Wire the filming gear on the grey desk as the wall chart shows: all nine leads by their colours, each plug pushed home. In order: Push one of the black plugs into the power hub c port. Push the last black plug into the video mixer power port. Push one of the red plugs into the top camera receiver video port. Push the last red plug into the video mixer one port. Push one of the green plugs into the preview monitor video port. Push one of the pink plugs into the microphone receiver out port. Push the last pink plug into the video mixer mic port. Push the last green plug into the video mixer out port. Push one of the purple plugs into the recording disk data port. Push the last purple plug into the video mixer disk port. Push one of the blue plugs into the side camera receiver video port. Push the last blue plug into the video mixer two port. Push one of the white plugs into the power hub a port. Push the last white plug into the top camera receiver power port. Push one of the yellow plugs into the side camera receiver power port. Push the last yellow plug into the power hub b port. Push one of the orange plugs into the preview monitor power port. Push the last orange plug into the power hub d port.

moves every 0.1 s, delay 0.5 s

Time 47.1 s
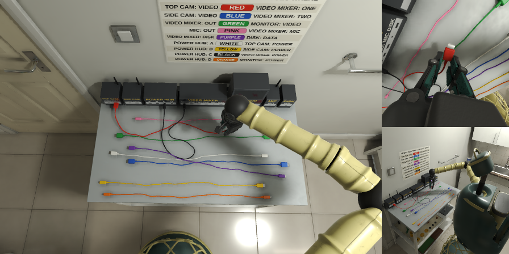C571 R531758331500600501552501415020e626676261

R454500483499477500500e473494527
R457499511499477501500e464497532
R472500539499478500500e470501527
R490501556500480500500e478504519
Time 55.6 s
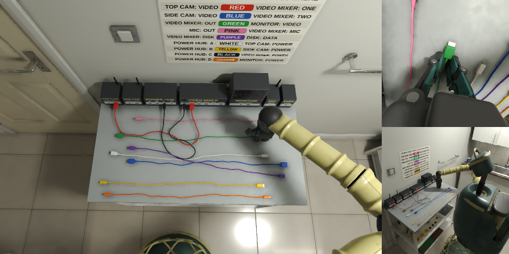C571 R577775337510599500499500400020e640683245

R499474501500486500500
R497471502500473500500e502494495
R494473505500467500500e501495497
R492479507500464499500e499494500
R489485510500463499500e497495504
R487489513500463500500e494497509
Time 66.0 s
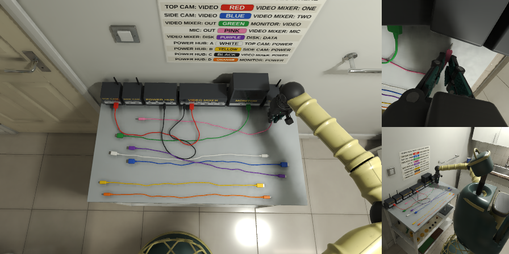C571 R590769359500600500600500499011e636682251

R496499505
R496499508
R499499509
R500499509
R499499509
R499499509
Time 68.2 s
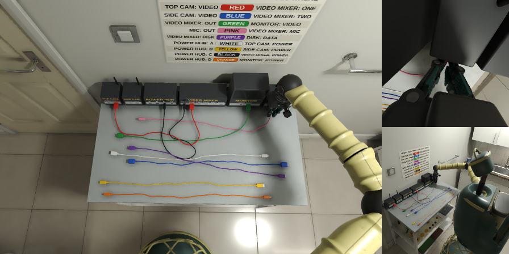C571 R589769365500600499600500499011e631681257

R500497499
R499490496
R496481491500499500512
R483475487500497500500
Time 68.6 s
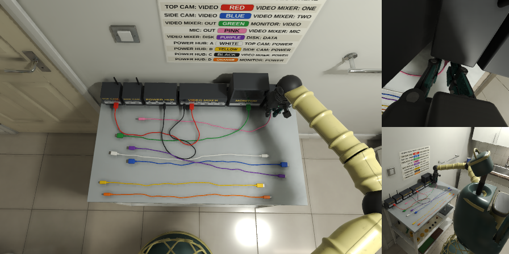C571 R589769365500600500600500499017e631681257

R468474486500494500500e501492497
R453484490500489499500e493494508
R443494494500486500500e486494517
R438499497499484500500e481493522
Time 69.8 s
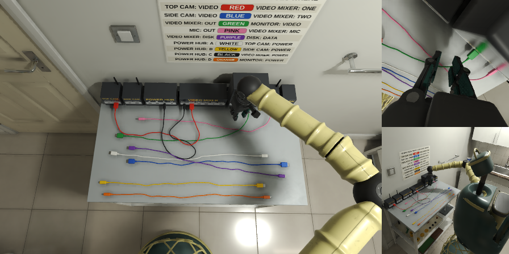C571 R542757358500600501590499543029e619673269

R439500500501477500500e462501525
R438500500500477500500e460502524
R438499500500478500500e458502523
R439500499500479500500e455502522
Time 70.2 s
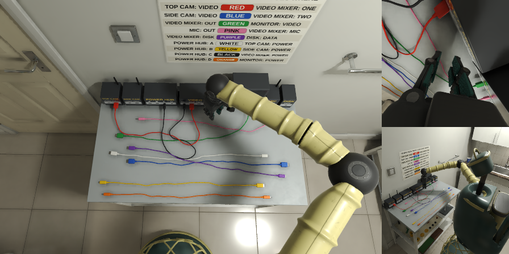C571 R512758359500600500566500575029e603672282

R439500499500481501500e455504520
R439499500500482501500e454504518
R441500499501483500500e453503516
R446504499501486500500e456505513
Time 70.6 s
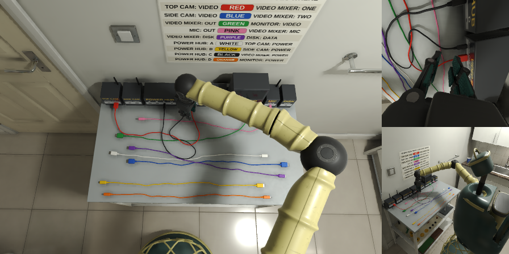C571 R484758359501600500536500593029e584673293

R453508499500490501500e460508511
R467516500500493501500e473511507
R482522500501495501500e484513505
R493521500e493512503
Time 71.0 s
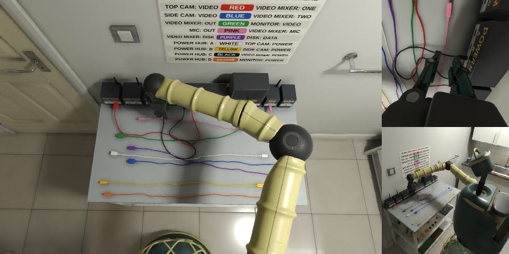C571 R461758359501600500513500599029e563674301

R498515500e499508501
R500508500e500506501
Re501502500
hold
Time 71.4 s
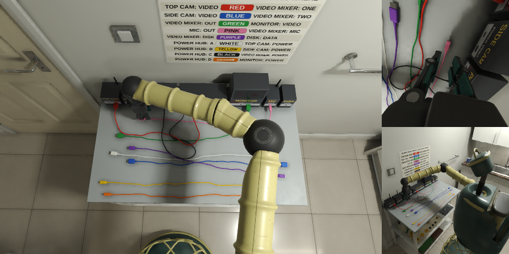C571 R446764359500600500500500600029e550679305

hold
hold
hold
R502508499500500499491
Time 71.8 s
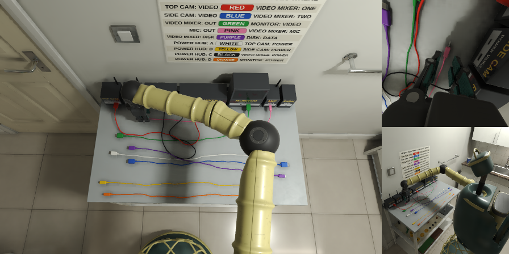C571 R445769359500600500500500600029e549682305

R502516498
R501517498
R500512499e500509501
R500506500
R500503501500500501480
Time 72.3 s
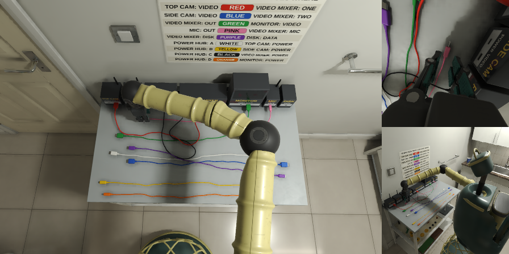C571 R445770358500600500500500600028e549682305

R500501500
hold
hold
hold
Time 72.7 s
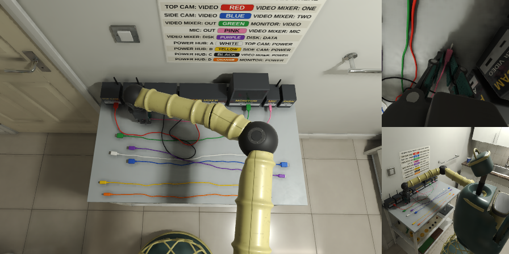C571 R446776358500600500500500600020e549685306

hold
R502492499
R505482499
R508471497500503500500e512484496
R511465492500507500500e515480495
R519468478500510499500e526476491
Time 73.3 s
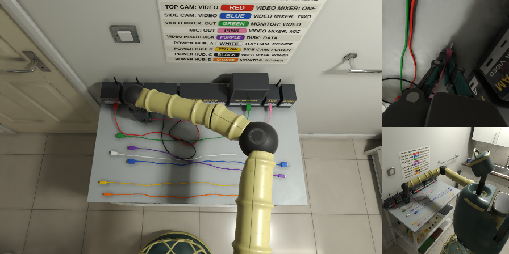C571 R446776358500600500500500600011e549685306

R525475463500513500500e536479488
R528486452499516500500e540484486
R528496448498519500500e539487485
R527500447498520500500e535489485
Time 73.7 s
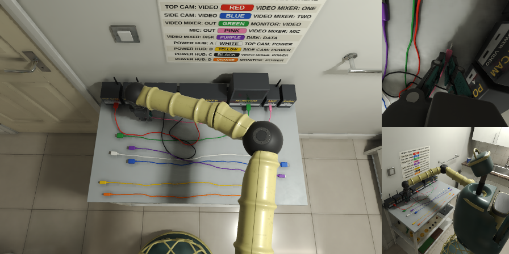C571 R449767357499600501503500600011e554678304

R527501446499521500500e534490484
R529500446499522500500e536491482
R533501449498523500500e537492480
R539500457499524500500e540495477
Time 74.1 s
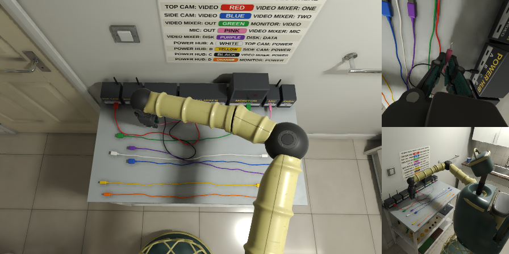C571 R460758340500600501525499597011e571670298

R546500467499524500500e544499473
R551500489498524500500e544502471
R552501513499524500500e541504471
R547501532499524499500e530505478
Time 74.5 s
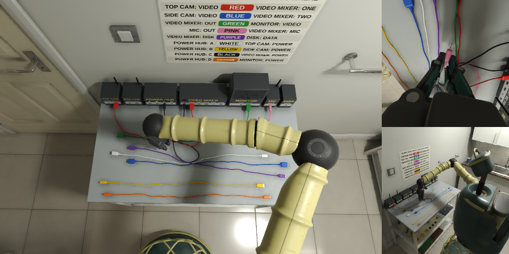C571 R475758314499600501559499581011e588666290

R540500543499523499500e519505486
R535500549500521499500e511503492
R533500551501520499500e507503495
R532500551501518500500e503504498
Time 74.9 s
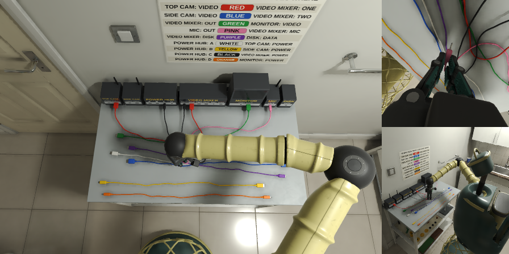C571 R493758307499600501581500558011e607666277

R530501549501516500500e500504501
R525505544501514499500e496505505
R519511538501511499500e493507508
R511517529501507499500e492509509
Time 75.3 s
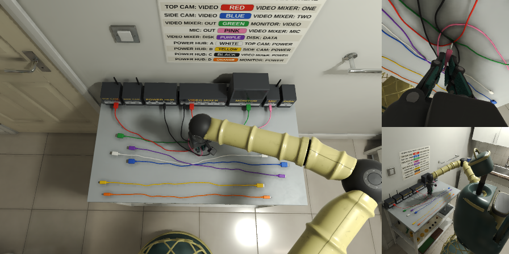C571 R512758330500600499597500524011e614668273

R504519521501504500500
R501517514
R499513510
R499508507
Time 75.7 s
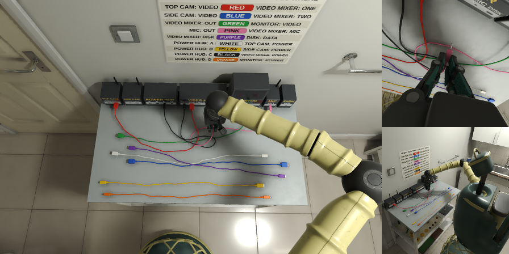C571 R523759347500600499600500504011e612671274

R499505505
R500503504
R500501503
hold
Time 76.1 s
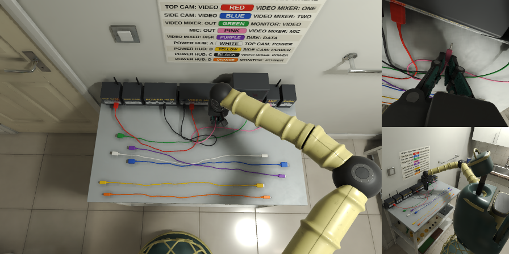C571 R525768356500600500600500499011e609674278

R499499501
hold
hold
hold
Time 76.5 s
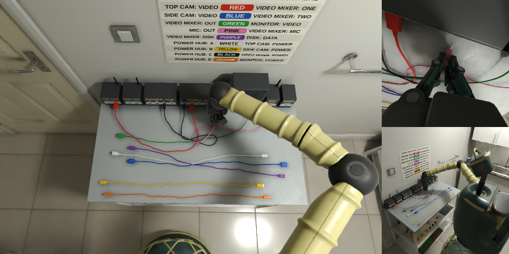C571 R525769358500600500600500499011e608675279

R498500502
R496500505
R496500508
R498500509
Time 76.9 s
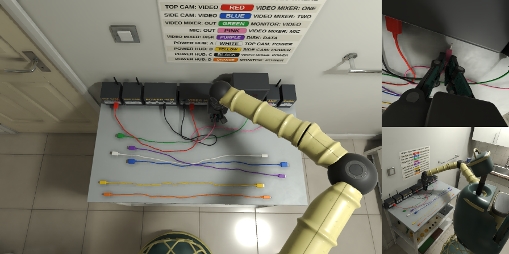C571 R525769359500600500600500499011e608675279

R500499509
R500499510
R499500510
R499500507
R500500504501500500500
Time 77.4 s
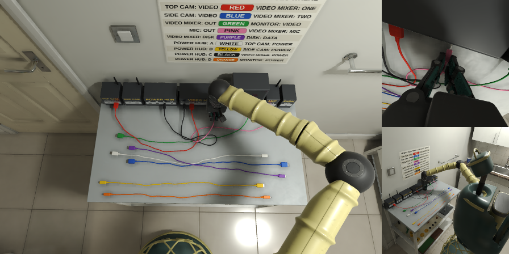C571 R524769361500600500600500499011e605675281

R500500504
R500500505
R500500506
hold
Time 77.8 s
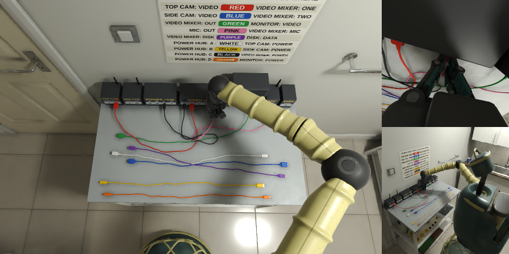C571 R524769364500600499600500499011e603675282

R499500505
R499500504
R499500505
hold
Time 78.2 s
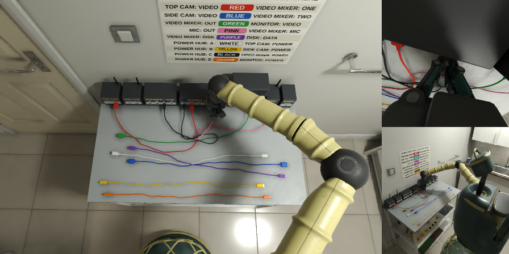C571 R524769365500600499600500499011e603675282

R500500505
hold
hold
R500500502
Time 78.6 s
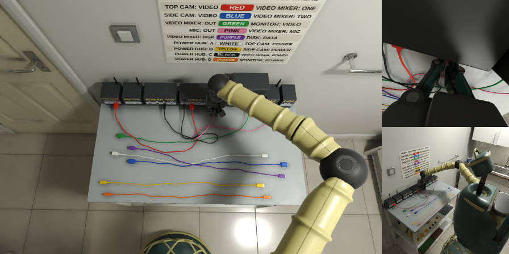C571 R524769366500600499600500499011e602675283

R500499500501500500510
R500499500501500500506
hold
R499499499
R499498498
R499490495
R497480491500499500521
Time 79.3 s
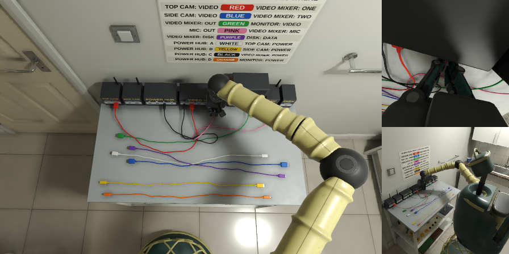C571 R524769366500600500600500499021e603674283

R485475486500496500500e501489497
R470475482500491500500e494489502
R454485483500485499500e481490511
R444494485500481499500e471495518
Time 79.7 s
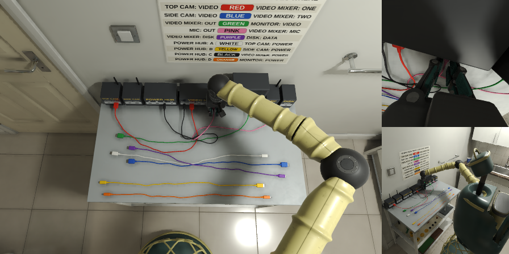C571 R524768365500600500600500499017e604673282

R439499486499477500500e466499521
R440500486499474500500e464500521
R440500487500472500500e463501520
R439500487500471500500e462502519
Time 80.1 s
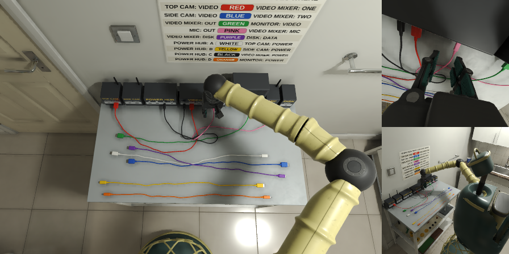C571 R515758359500600501600500509038e600668283

R440500486500471500500e460502518
R440500486500471501500e459504517
R440500486500471501500e457505516
R440500486500472500500e454506515
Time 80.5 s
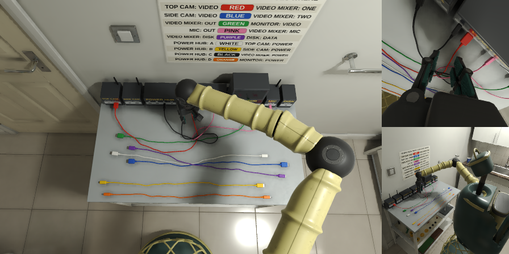C571 R489758352501600500590499545038e584668292

R440500487500474500500e453505513
R442500487500476500500e452505511
R447503487500480500500e457506508
R454507489500485501500e462508506
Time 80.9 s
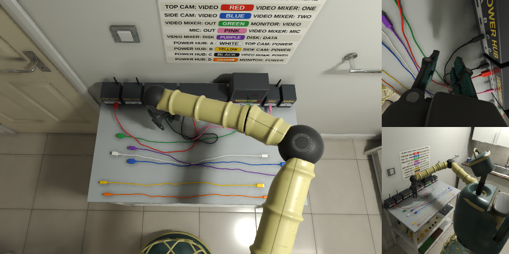C571 R459758345500600500556500583038e565669300

R467514493501490501500e471512505
R480520495501493501500
R491520498
R498515500
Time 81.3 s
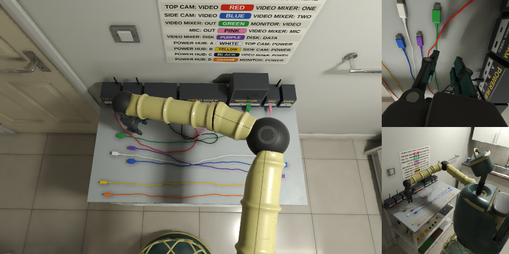C571 R433758339501600500523500597038e544672304

R500508500500500500500
R501503499
hold
R500500500
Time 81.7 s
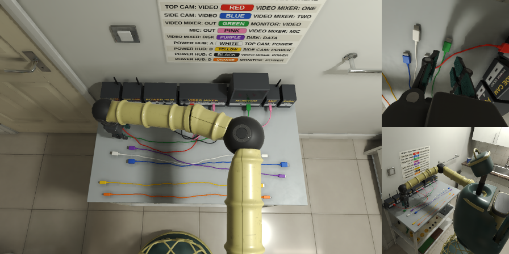C571 R423765337500600500511500599038e535676306

R498500500500500500491
R490501500
R482502501e484505501
R476502501e479507501
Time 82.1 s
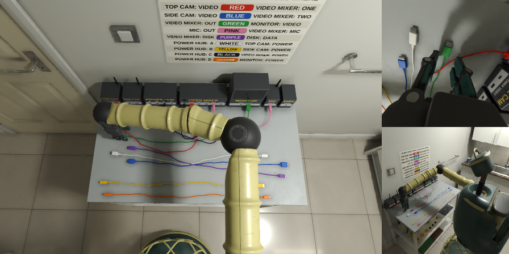C571 R423768337500600500511500599038e535677306

R475503501e476507501
R484508501
R495514500
R501515500
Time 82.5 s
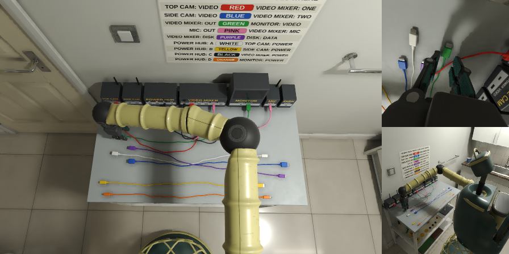C571 R420768337500600500511500599029e530678306

R501511500
R502505499
R504501499
R510499499e512501500
